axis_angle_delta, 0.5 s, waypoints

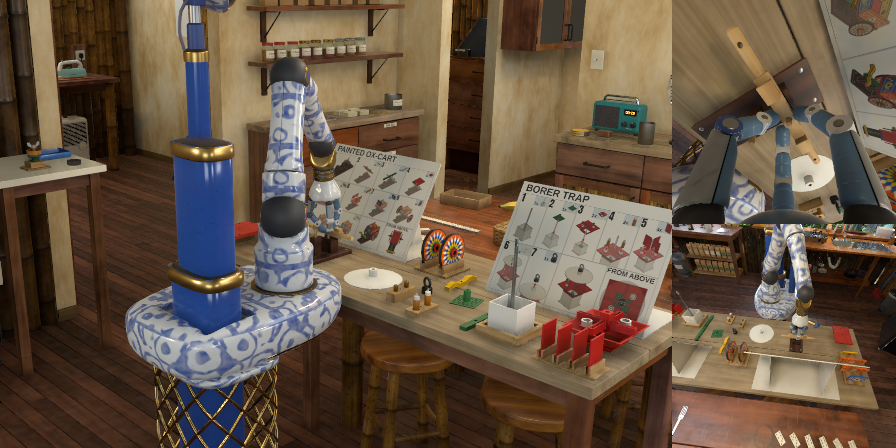R 414 219 82, 10 1 -100, 51 -86 4, 15, tips 0 -14 146, 18 10 148, -11 5 145. Base. Camera -1136 -1380 751, 68 68 -28, 71 -70 1

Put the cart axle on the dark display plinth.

position: 0.0 0.0 -1.1; gripper: 0.0; thumb: 0.0 0.4 -0.2; index: -1.0 -0.7 -0.4; middle: 0.5 0.2 -0.1
base: 0.0 0.0 0.0
